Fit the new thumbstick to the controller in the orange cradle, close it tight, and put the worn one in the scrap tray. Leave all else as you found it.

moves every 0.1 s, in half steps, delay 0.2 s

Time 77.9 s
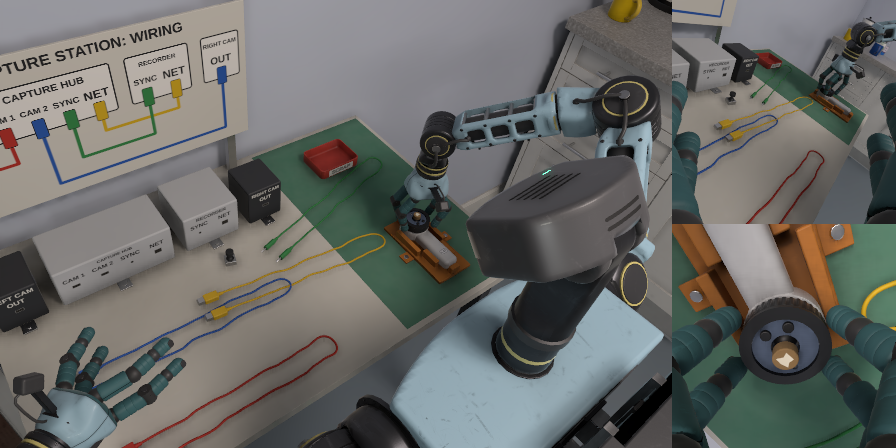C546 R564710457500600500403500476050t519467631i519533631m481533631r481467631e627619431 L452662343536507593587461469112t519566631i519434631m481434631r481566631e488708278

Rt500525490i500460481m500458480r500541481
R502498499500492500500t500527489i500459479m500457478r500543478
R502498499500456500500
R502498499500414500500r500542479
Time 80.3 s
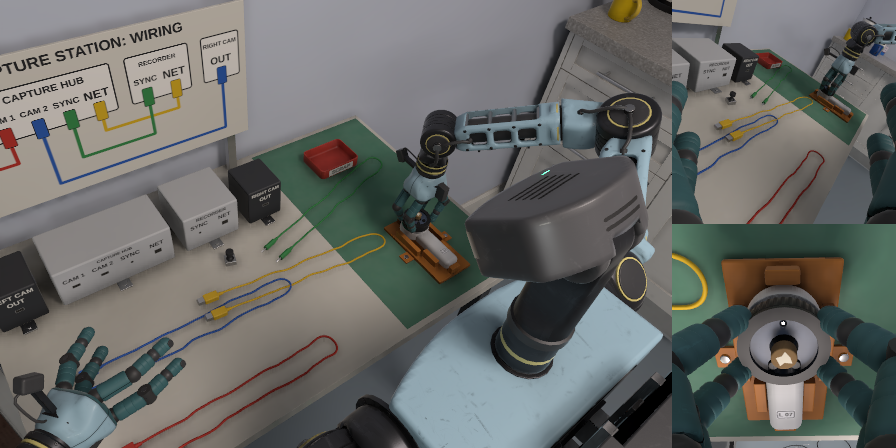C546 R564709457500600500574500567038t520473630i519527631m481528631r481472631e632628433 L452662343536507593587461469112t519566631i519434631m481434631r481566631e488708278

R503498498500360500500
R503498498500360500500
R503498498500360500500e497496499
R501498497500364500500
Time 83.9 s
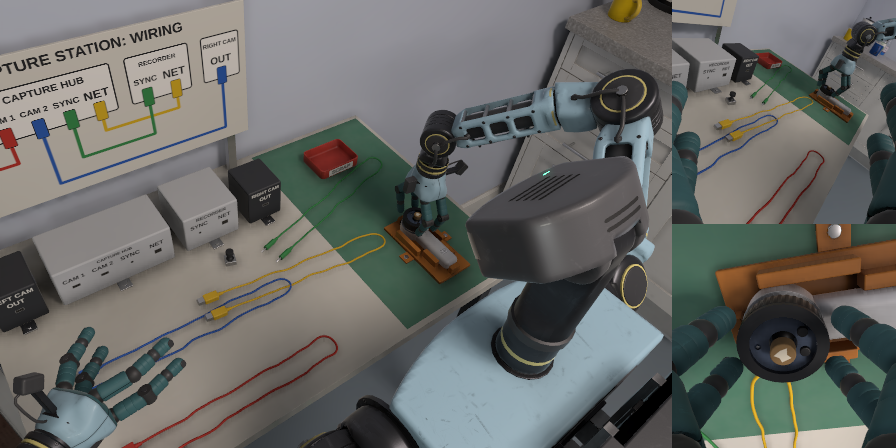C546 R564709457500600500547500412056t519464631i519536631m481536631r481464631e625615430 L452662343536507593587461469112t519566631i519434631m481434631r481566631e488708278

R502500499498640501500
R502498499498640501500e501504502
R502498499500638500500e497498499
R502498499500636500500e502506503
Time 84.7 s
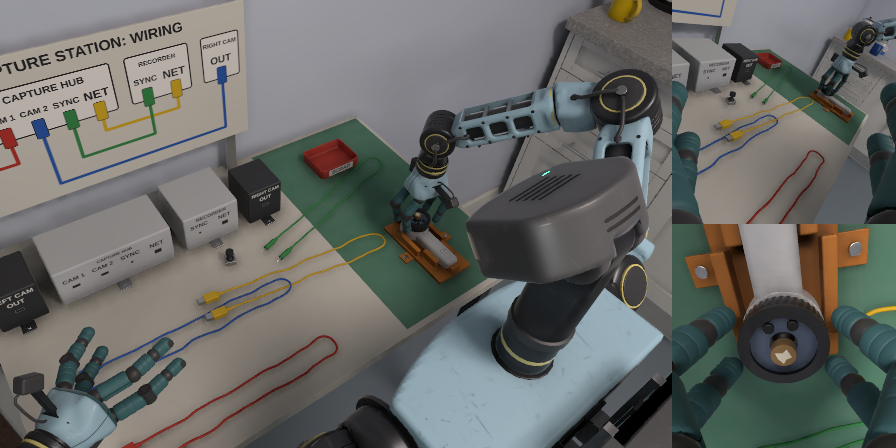C546 R564709457500600500409500458056t519464631i519536631m481536631r481464631e625615430 L452662343536507593587461469112t519566631i519434631m481434631r481566631e488708278

Re504504502
Rt500506500i500494500m500494500r500506500
Rt500512500i500488500m500488500r500512500
Rt500512500i500488500m500488500r500512500
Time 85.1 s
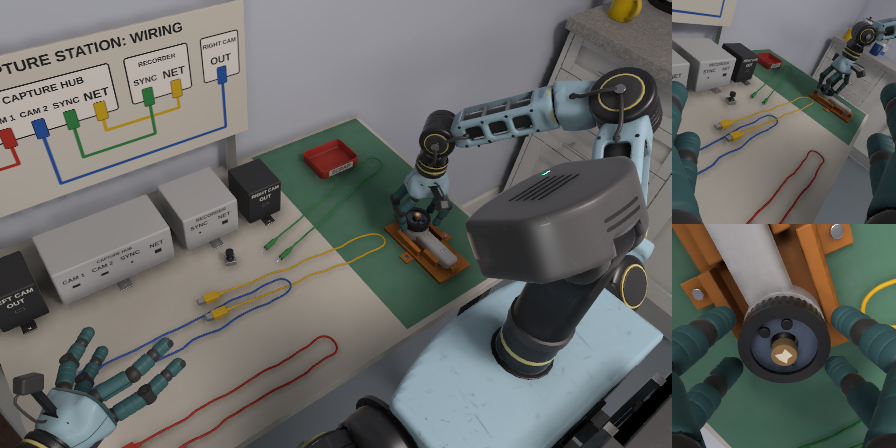C546 R564709457500600500403500476056t519464631i519536631m481536631r481464631e624614429 L452662343536507593587461469112t519566631i519434631m481434631r481566631e488708278

Rt500503499i500495499m500494499r500505499
Rt500513496i500478493m500477493r500521494
Rt500524490i500462483m500461483r500537484
Rt500529488i500456478m500456477r500544478
Ri500458479
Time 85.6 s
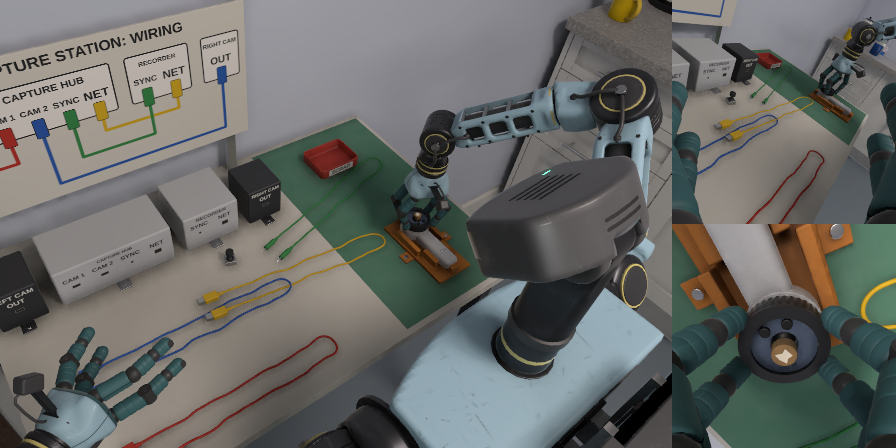C546 R564709457500600500403500476042t519471631i519530631m481530631r481470631e625615430 L452662343536507593587461469112t519566631i519434631m481434631r481566631e488708278

Rt499526490m500456478
Rm500457478
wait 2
R502498499500456500500
R502498499500412500500
R502498499500378500500
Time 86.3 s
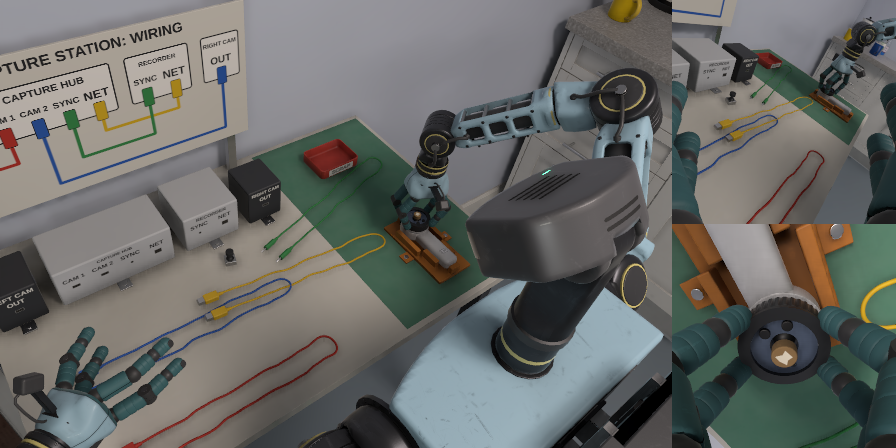C546 R564709457500600500403500476038t520474629i519528630m481529631r481471631e625615430 L452662343536507593587461469112t519566631i519434631m481434631r481566631e488708278

R502498499500366500500
R501498497500362500500
R502498499500360500500e517526508
R502498499500360500500
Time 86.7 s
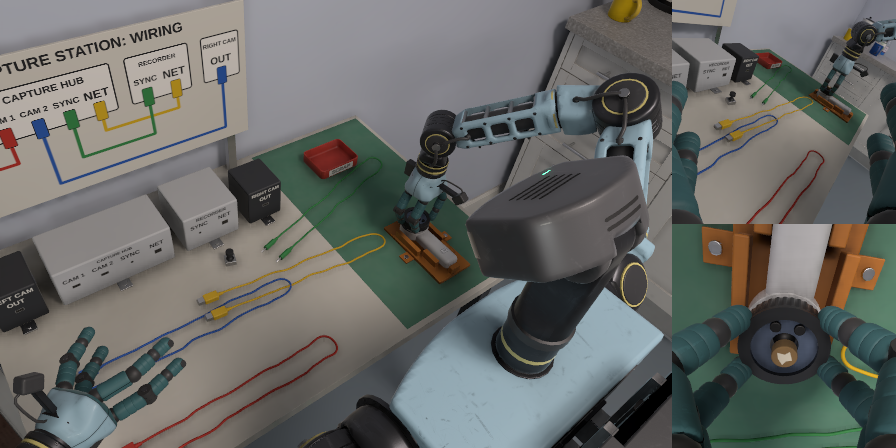C546 R564709457500600500431500428038t520474629i519528630m481529631r481471631e627618431 L452662343536507593587461469112t519566631i519434631m481434631r481566631e488708278

R502498499500360500500
R502498499501360502500
R502498499501360502500
R502498499503360501500e511520505
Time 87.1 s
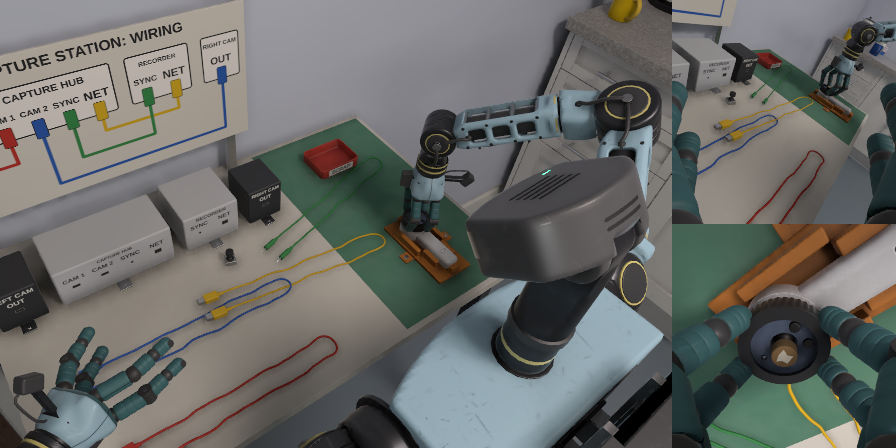C546 R564709457500600500513500401038t520474629i519528630m481529631r481471631e629621432 L452662343536507593587461469112t519566631i519434631m481434631r481566631e488708278

R502498499502360499500
R502498499502360499500
R501498497500360500500
R503498498500360500500
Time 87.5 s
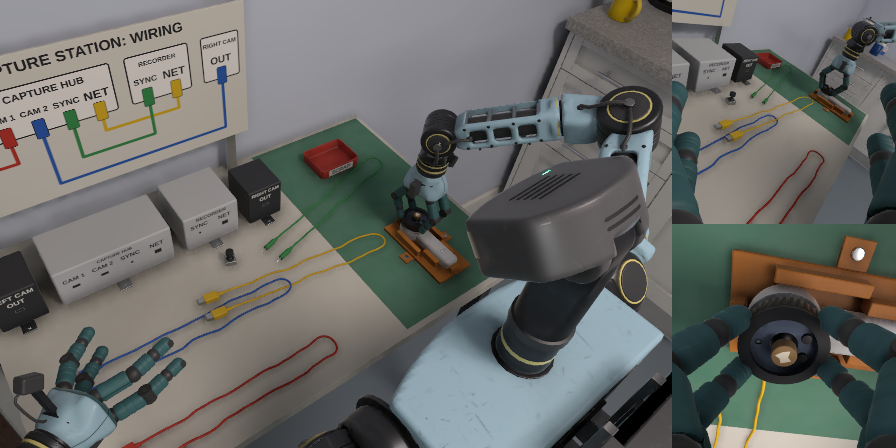C546 R564709457500600500579500439038t520474629i519528630m481529631r481471631e631624432 L452662343536507593587461469112t519566631i519434631m481434631r481566631e488708278

R503498498501360502500t498525491i501459479m501457478r501543478e511518502
R503498498501360502500
R502498496501360502500
R502500496502360499500
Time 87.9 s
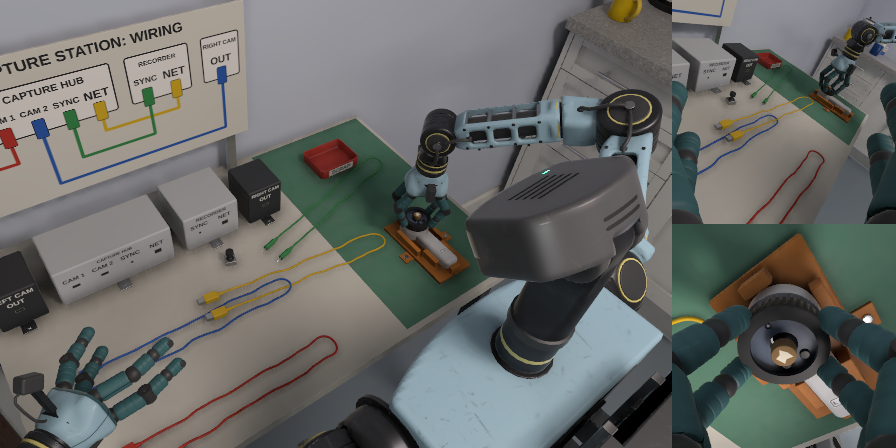C546 R564709457500600500600500504038t520474630i519528630m481529631r481471631e632626433 L452662343536507593587461469112t519566631i519434631m481434631r481566631e488708278

R502500496502360499500e496498501
R502500496500360500500
R503498498500360500500
R503498498500360500500i501459479m501457478r501543478
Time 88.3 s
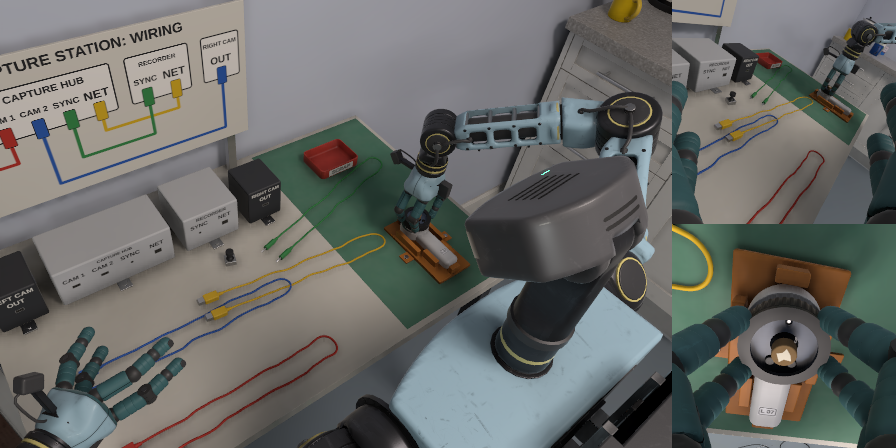C546 R564708457500600500560499580038t519473630i519528630m481529631r481471630e632628433 L452662343536507593587461469112t519566631i519434631m481434631r481566631e488708278

R503498498500360500500i501459479m501457478r501543478
R503500498500360500500i501459479m501457478r501543478e497496499
R503500498500364500500i501459479m501457478r501543478
R502498499500382500500i501459479m501457478r501543478
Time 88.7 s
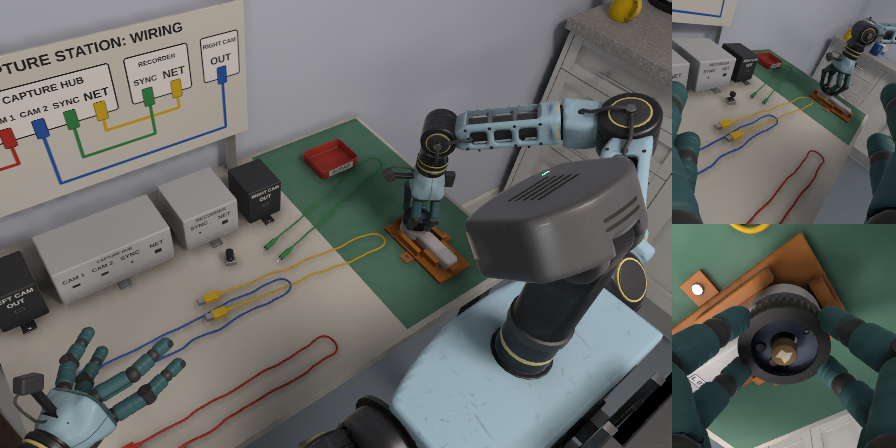C546 R564708457500600500485500599038t519474630i519528630m481529631r481471630e632628433 L452662343536507593587461469112t519566631i519434631m481434631r481566631e488708278

R502498499500406500500t499519494i501467487m501466486r501534486
R502498499500440500500t500507498i500488497m500487497r500513497
Rt500499500i500501500m500501500r500499500
R502498499500488500500t500497500i500503500m500503500r500497500
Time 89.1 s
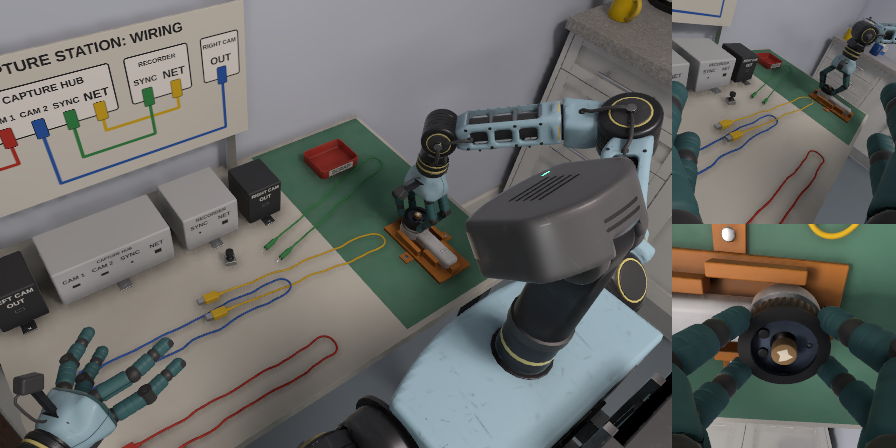C546 R564708457500600500433500574038t519473630i519528630m481529631r481471630e632627433 L452662343536507593587461469112t519566631i519434631m481434631r481566631e488708278

Rt500496500i500504500m500505500r500495500
Rt499493501i500506500m500506500r500494500
Rt499493501i500506500
Rt499496501i500504500m500502500r500498500
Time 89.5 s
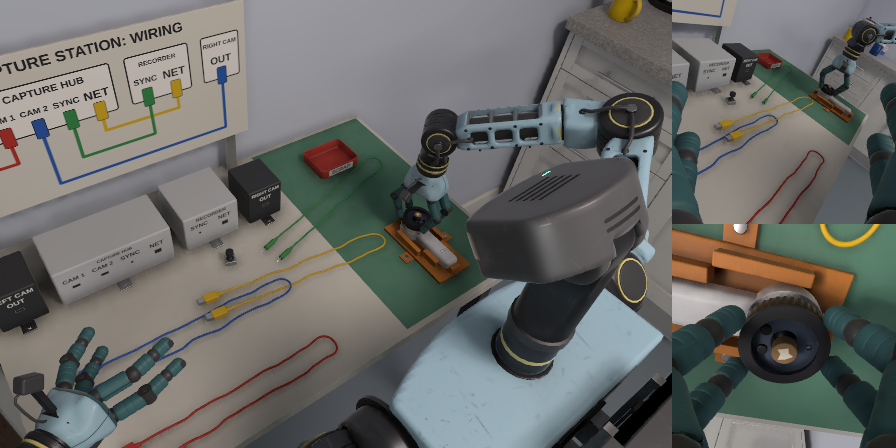C546 R564708457500600500423500564047t520469630i519532630m481534631r481467631e633628433 L452662343536507593587461469112t519566631i519434631m481434631r481566631e488708278

R502500499500508500500i500501500
R502500499500542500500
R502500499500580500500
R502498499500610500500
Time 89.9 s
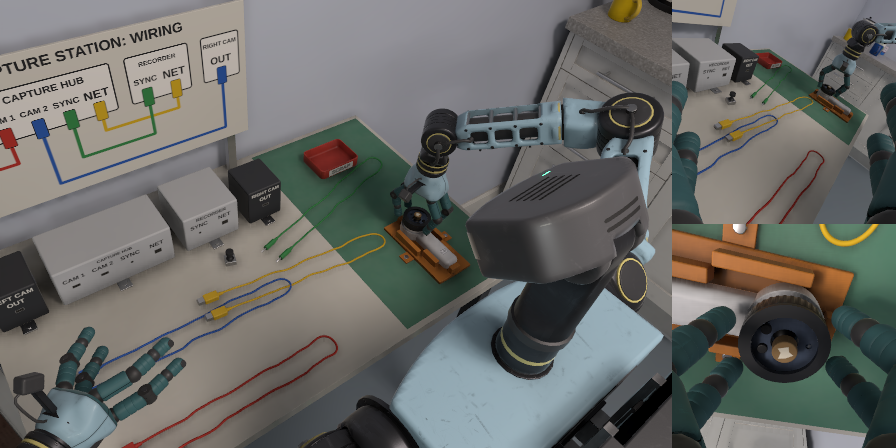C546 R564708457500600500425500566057t519464631i519536630m481537631r481464631e633628433 L452662343536507593587461469112t519566631i519434631m481434631r481566631e488708278

R502498499500624500500e494492499
R501498497500628500500
R501500497500630500500
R502500499501630502500
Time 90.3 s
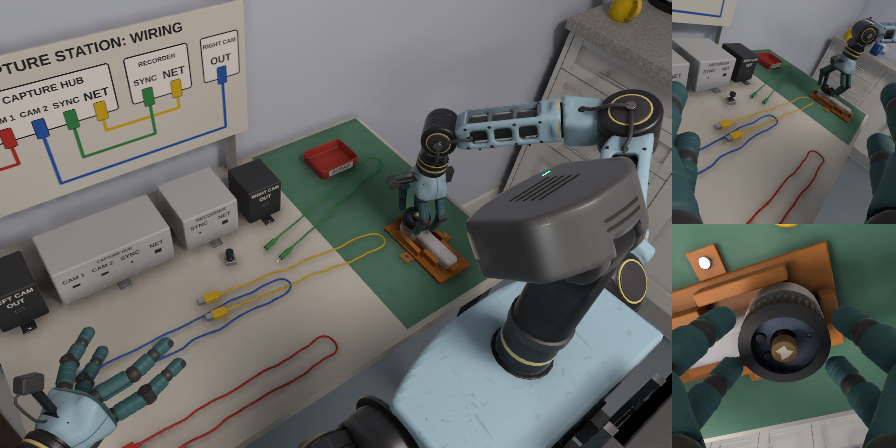C546 R564708457500600500466500594056t519464631i519536630m481537631r481464631e632626433 L452662343536507593587461469112t519566631i519434631m481434631r481566631e488708278

R502498499501630502500
R502498499500630500500
R502498499500632500500e492488498
R502498499500632500500
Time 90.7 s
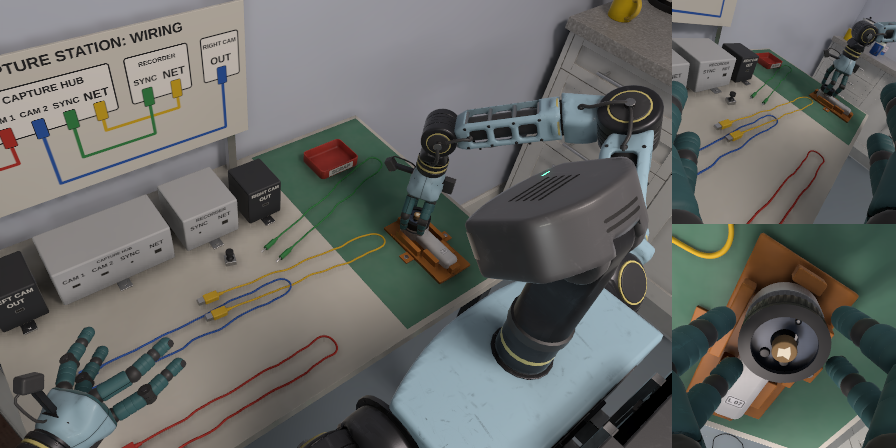C546 R564708457500600500538500593056t519464631i519536630m481537631r481464631e631624432 L452662343536507593587461469112t519566631i519434631m481434631r481566631e488708278

R502500499500630500500
R502500499500630500500
R502500499500628500500
R502498499500612500500
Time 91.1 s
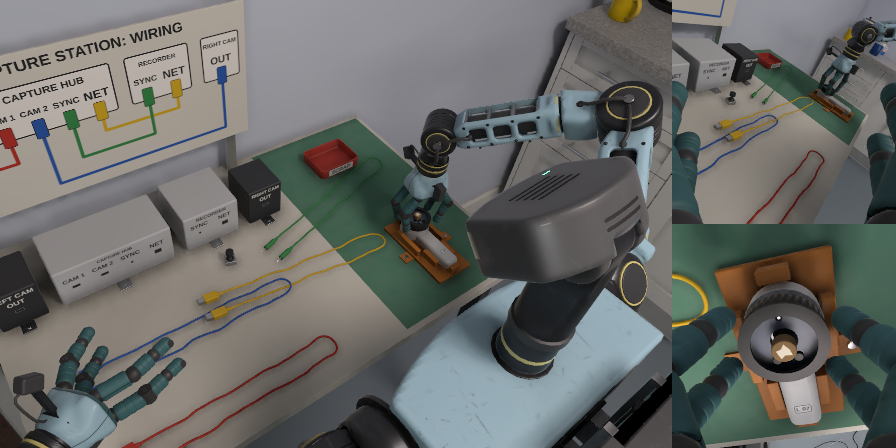C546 R564708457500600500594500534056t519464631i519536630m481537631r481464631e629622432 L452662343536507593587461469112t519566631i519434631m481434631r481566631e488708278

R501498497500590500500
R502498499500558500500
hold
hold
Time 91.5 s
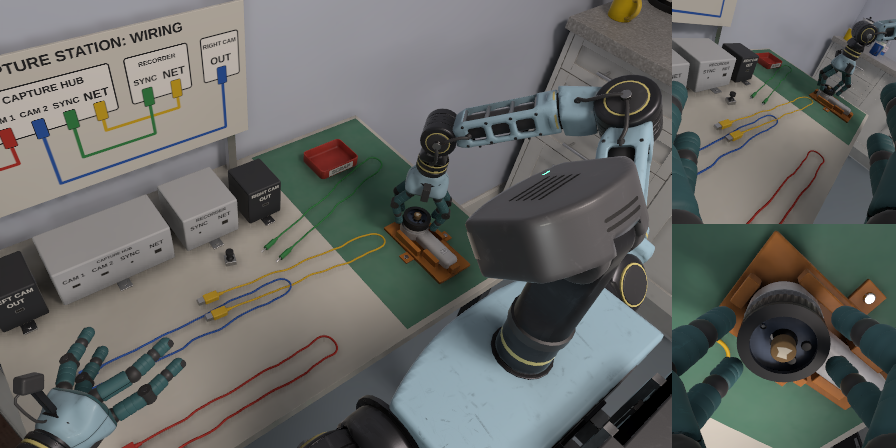C546 R564708457500600500597500475056t519464631i519536630m481537631r481464631e627619431 L452662343536507593587461469112t519566631i519434631m481434631r481566631e488708278

Rt500506500i500494500m500494500r500506500
Rt500512500i500488500m500488500r500512500
Rt500512500i500488500m500488500r500512500
Rt500503499i500495499m500495499r500505499
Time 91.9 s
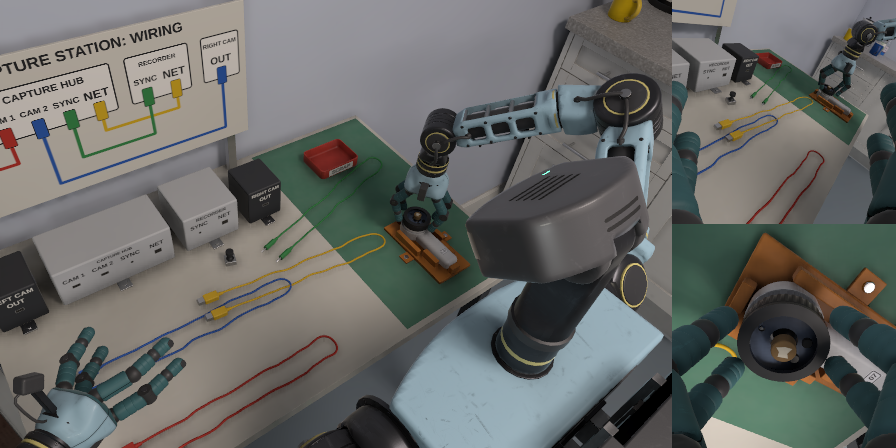C546 R564708457500600500594500467054t519465631i519535631m481536631r481465631e627618431 L452662343536507593587461469112t519566631i519434631m481434631r481566631e488708278

Rt500513496i500478494m500479494r500520494
Rt500525491i500462484m500462484r500536485
R502500499500494500500t500530488i500457479m500457479r500543479
R502498499501458502500t499528489
R502498499501420502500
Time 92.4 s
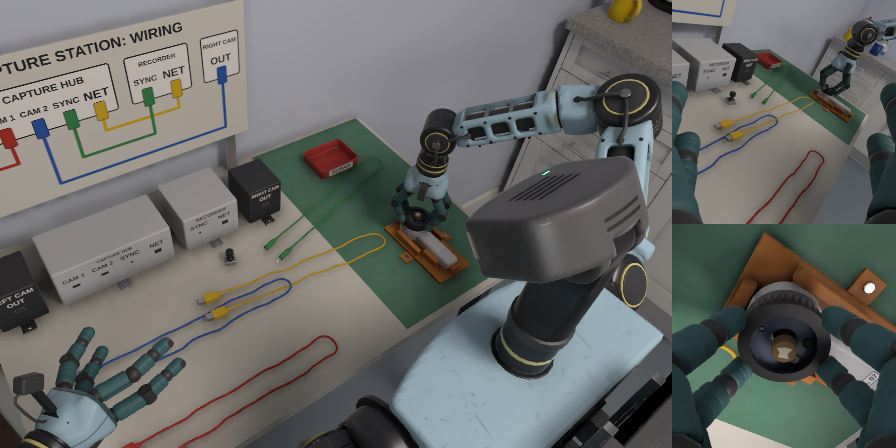C546 R564708457500600500594500467042t519471631i519529631m481529631r481471631e627618431 L452662343536507593587461469112t519566631i519434631m481434631r481566631e488708278

R502498499501388502500
R502498499500376500500e514524507
R502498499502372499500
R502498499502370499500
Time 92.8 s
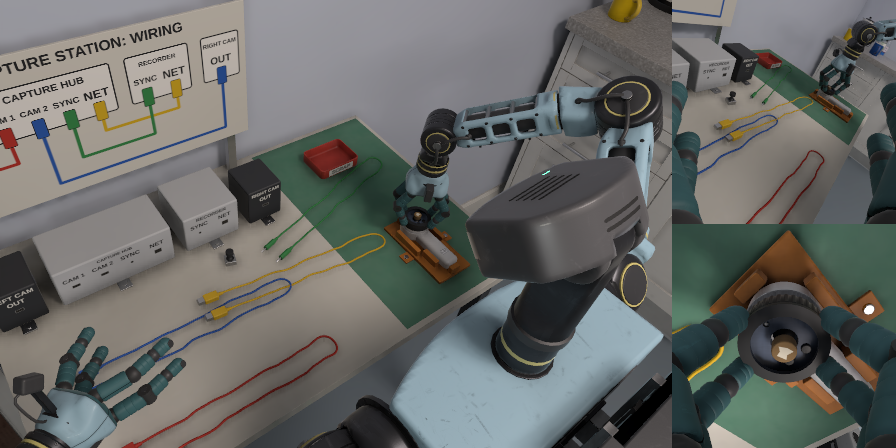C546 R564708457500600500600500492040t519472630i519529631m481528631r481472630e628619431 L452662343536507593587461469112t519566631i519434631m481434631r481566631e488708278

R502498499501370502500
R502498499500368500500
R502498499500368500500
R502498499500368500500
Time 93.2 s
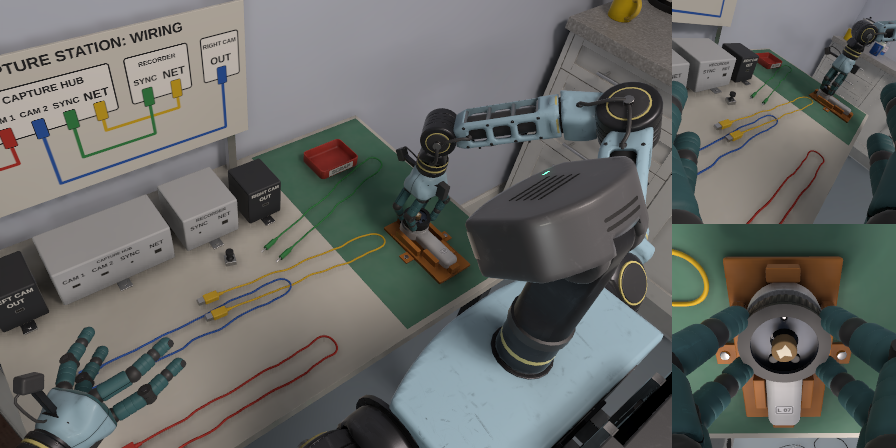C546 R564708457500600500574500567040t519472630i519529631m481528631r481472630e630623432 L452662343536507593587461469112t519566631i519434631m481434631r481566631e488708278

R502498499500370500500
R502498499500370500500e509518503
R502496499500370500500
R502496499500372500500
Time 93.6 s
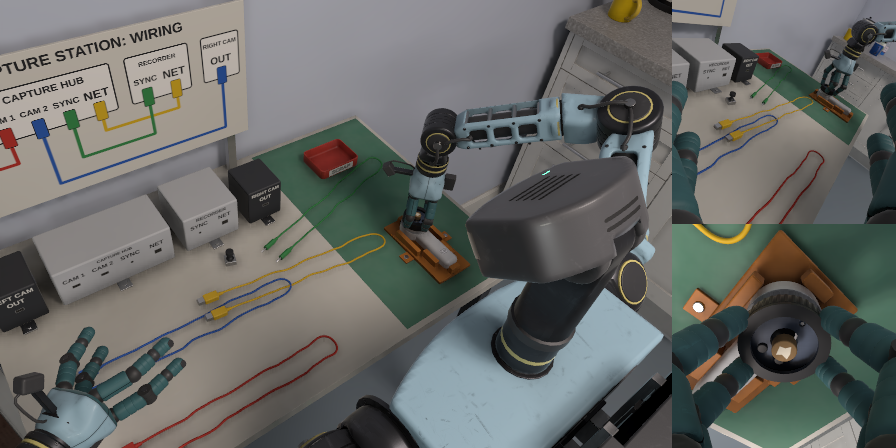C546 R564708457500600500509500600040t519472630i519529631m481528631r481472630e631625432 L452662343536507593587461469112t519566631i519434631m481434631r481566631e488708278

R501498497500388500500
R501498497500410500500
R502498499500442500500
R502494499
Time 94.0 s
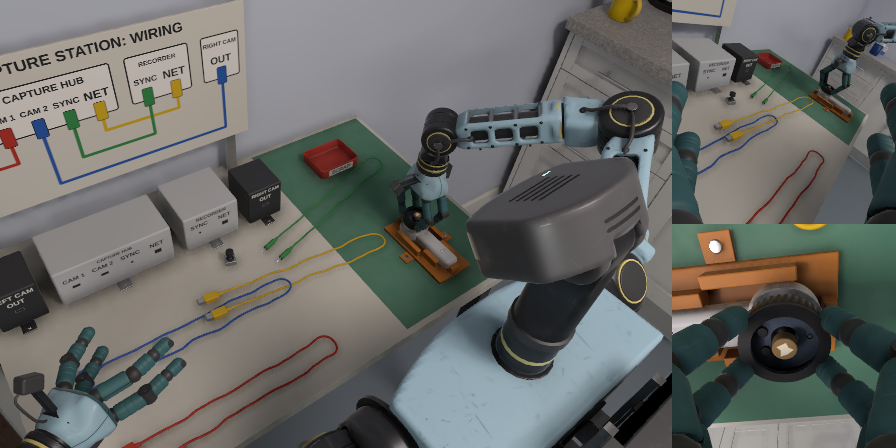C546 R564708457500600500448500585040t519472630i519529631m481528631r481472630e632627433 L452662343536507593587461469112t519566631i519434631m481434631r481566631e488708278

R502488499
R502482499
R502476499
R502472499
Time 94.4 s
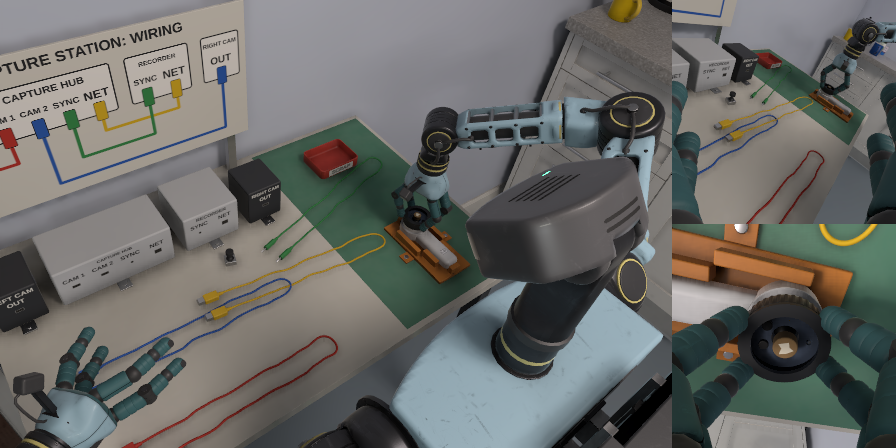C546 R564707457500600500423500564040t519472630i519529631m481528631r481472630e633627433 L452662343536507593587461469112t519566631i519434631m481434631r481566631e488708278

R501472497
R501474497
hold
R502490499
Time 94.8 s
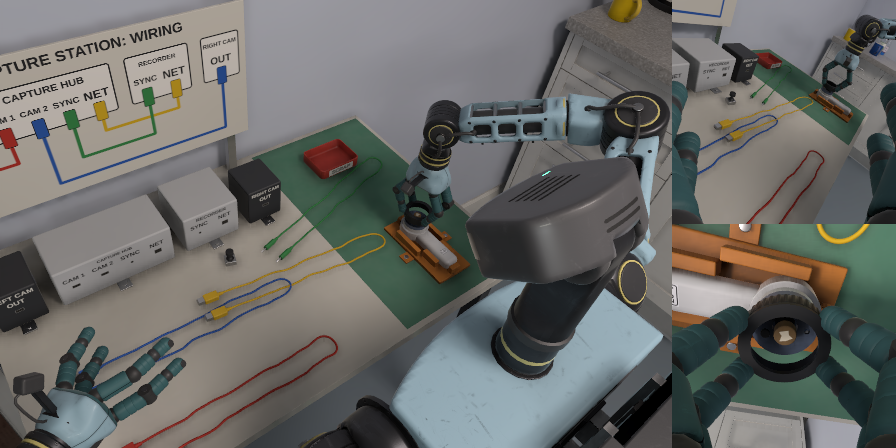C546 R564703457500600500423500564040t519472630i519529631m481528631r481472630e634626432 L452662343536507593587461469112t519566631i519434631m481434631r481566631e488708278

Ri501457478m501458479r501541479
hold
hold
R494498506500508500500
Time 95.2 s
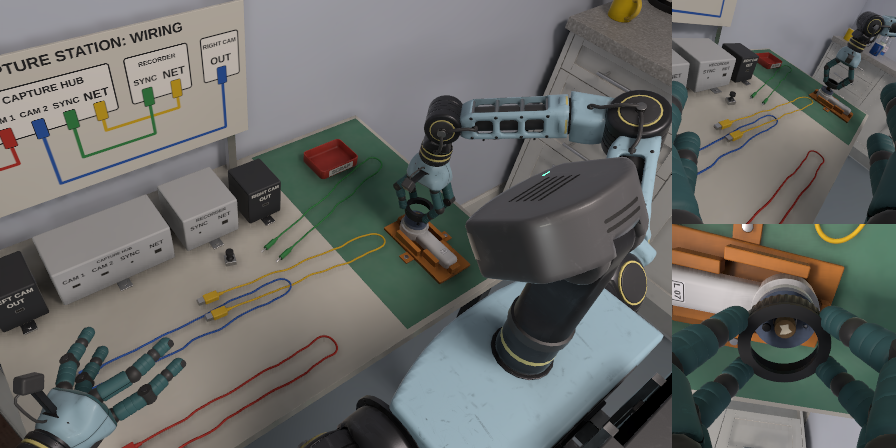C546 R564701457500600500423500564040t519472630i519529631m481528631r481472630e634625432 L452662343536507593587461469112t519566631i519434631m481434631r481566631e488708278

R488498515500516500500
R479498526500528500500
R472498533502536499500
R466496539503542501500e453496512
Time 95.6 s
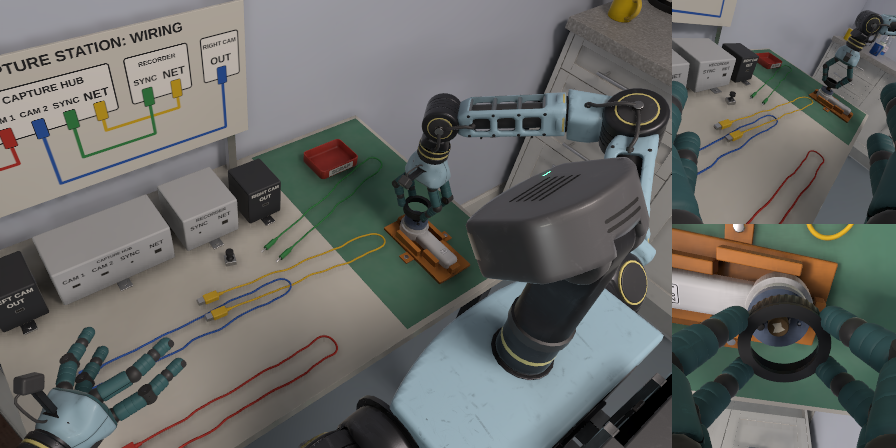C546 R563701458500600500427500568040t519472630i519529631m481528631r481472630e633625432 L452662343536507593587461469112t519566631i519434631m481434631r481566631e488708278

R466496542503544501500
R464500543503546501500
R464508543503546501500
R464522543503546501500
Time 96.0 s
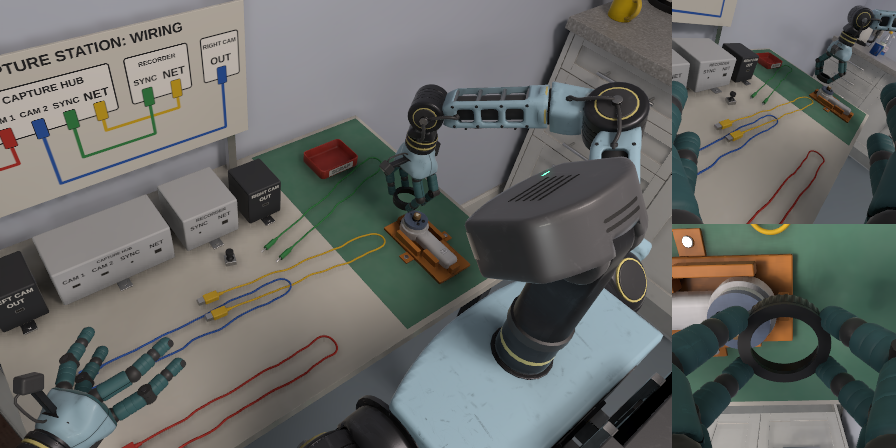C546 R558700464501600500442500581040t519472630i519529631m481528631r481472630e625624434 L452662343536507593587461469112t519566631i519434631m481434631r481566631e488708278

R464538543503546501500
R466556539503542501500
R472568533503536501500
R481568525503526501500
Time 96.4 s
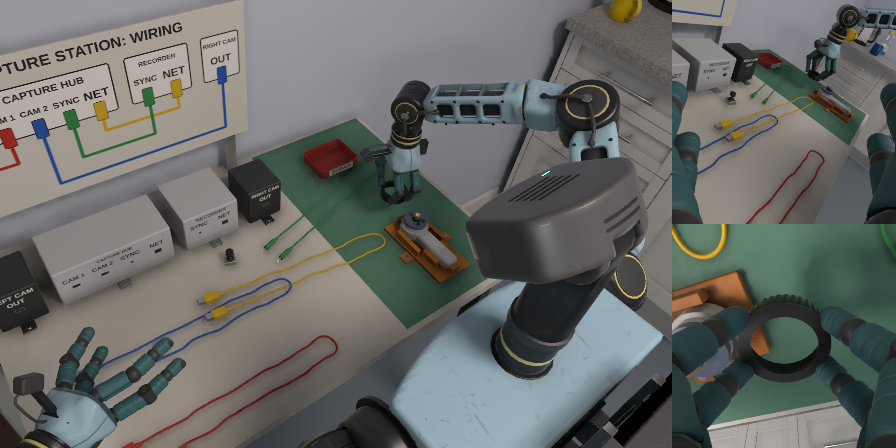C546 R552703471501600501465500594040t519472630i519529631m481528631r481472630e615625436 L452662343536507593587461469112t519566631i519434631m481434631r481566631e488708278

R490560514503516501500
R497546507
R501532502t499520494i501466486m501467486r501533487
R503518501t500507498i500488497m500488497r500512497
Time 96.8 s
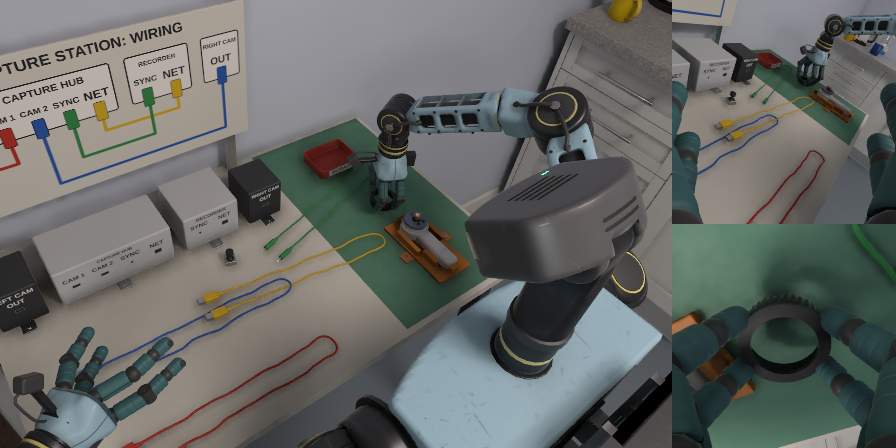C546 R548715476502600501482499598040t519472630i519529631m481528631r481472630e607630437 L452662343536507593587461469112t519566631i519434631m481434631r481566631e488708278

R502508499501500502500t500499500i500501500m500501500r500499500
Rt500497500i500503500m500503500r500497500
Rt500496500i500504500m500504500r500496500
hold
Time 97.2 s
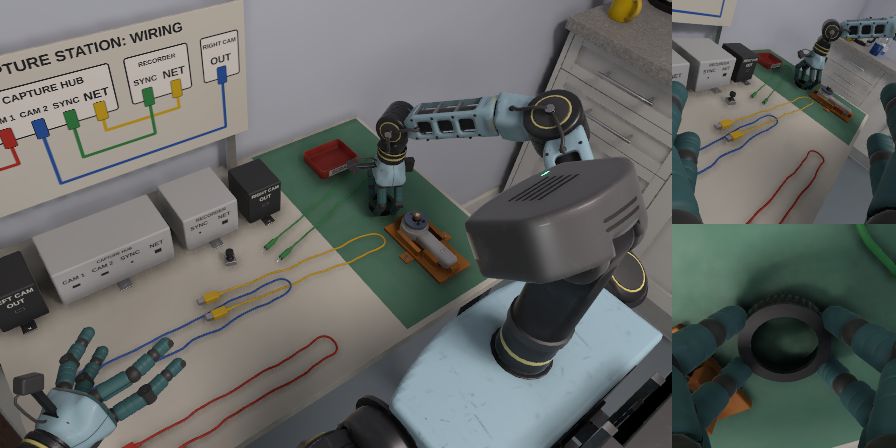C546 R548718477502600502482499598044t520470630i519531631m481531631r481470631e606632438 L452662343536507593587461469112t519566631i519434631m481434631r481566631e488708278

hold
Rm500502500r500498500
R502500499t499499501i500501500
Rt499498501r500498500
Rr500498501
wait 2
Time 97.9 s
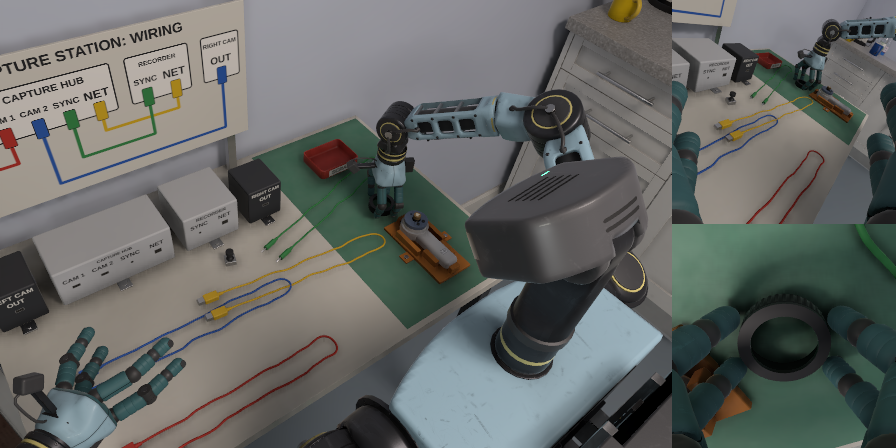C546 R548719477501600502482498598053t519465631i519534630m481535631r481465631e606632438 L452662343536507593587461469112t519566631i519434631m481434631r481566631e488708278

R502482499
R502462499t500501500i500499500m500499500r500501499
R502432496500502500500t500506499i500491499m500491499r500509498
R507410493500508500500t500501500i500499501m500499500r500501500
R517402482500524500500r500500501
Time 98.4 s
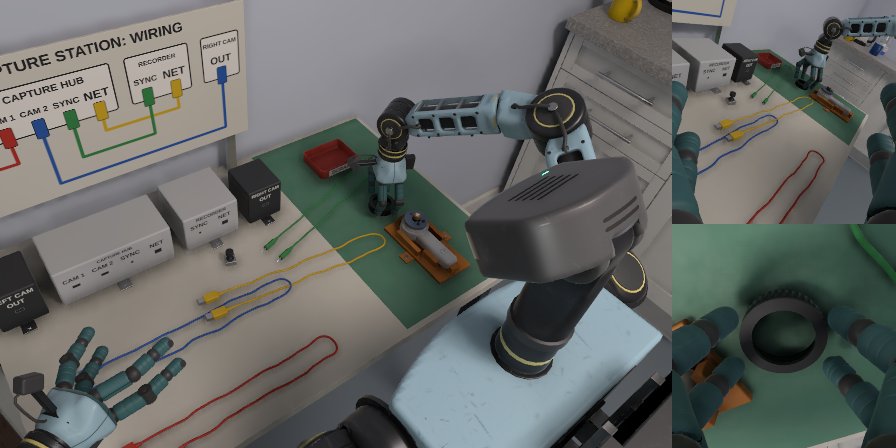C546 R548715477501600502483498598052t519466631i519534630m481534631r481465631e607631438 L452662343536507593587461469112t519566631i519434631m481434631r481566631e488708278

R526410471498542501500t500498501r500498501
R534440458498558501500
R540472452498570501500i500501500
R545496448498574501500
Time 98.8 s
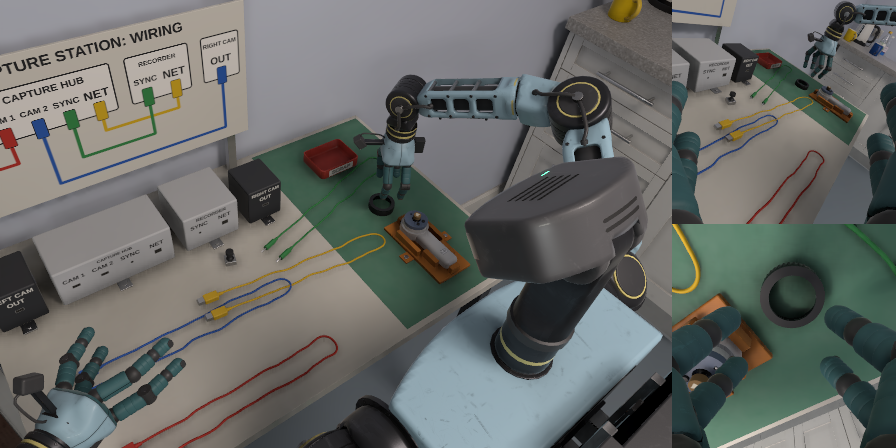C546 R550700474501600502497498600050t519466631i519532631m481533631r481467631e612623435 L452662343536507593587461469112t519566631i519434631m481434631r481566631e488708278

R545508448498576501500
R544512447497574502500
R542512448497572502500
R538510456498564501500
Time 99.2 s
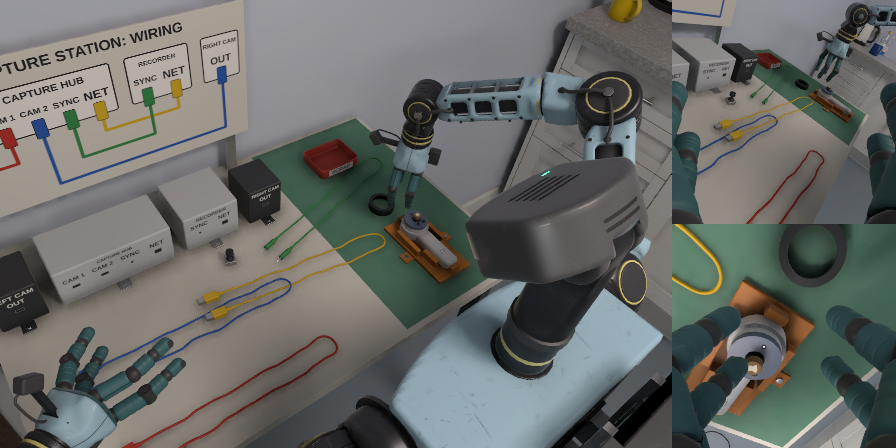C546 R557699466500600502537498593050t519466631i519533631m481533631r481467631e620618432 L452662343536507593587461469112t519566631i519434631m481434631r481566631e488708278

R530508463498552501500
R523506473497538499500
R515504480497526499500
R509502489
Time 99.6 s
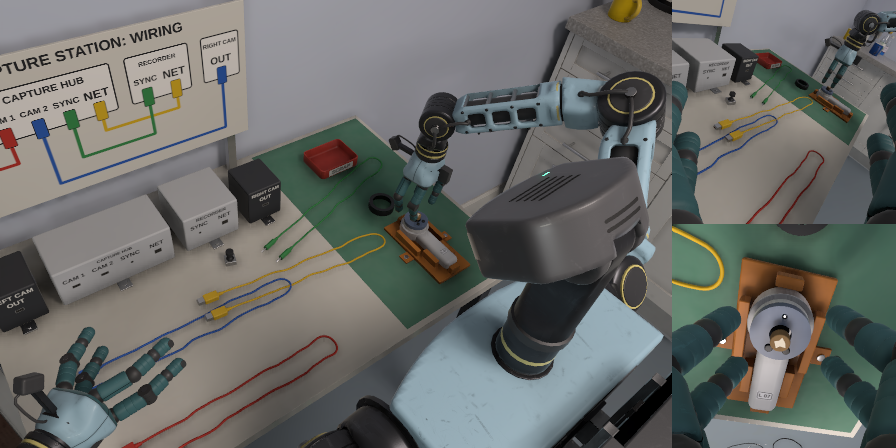C546 R562701459500600501565500576050t519466631i519533631m481533631r481467631e627616430 L452662343536507593587461469112t519566631i519434631m481434631r481566631e488708278

R506500494500508500500
hold
hold
hold
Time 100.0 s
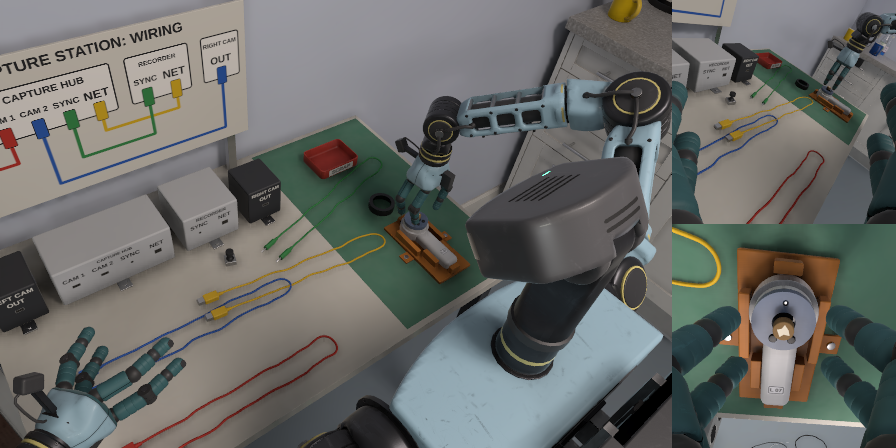C546 R564702457500600500573500568050t519466631i519533631m481533631r481467631e629616429 L452662343536507593587461469112t519566631i519434631m481434631r481566631e488708278

hold
R502510499t500503499i500496499m500496500r500504499
R502522499t500506499i500491499m500491499r500509499
R500532500t500502500i500497500m500497500r500503500
R500534500i500501500m500501500r500499500
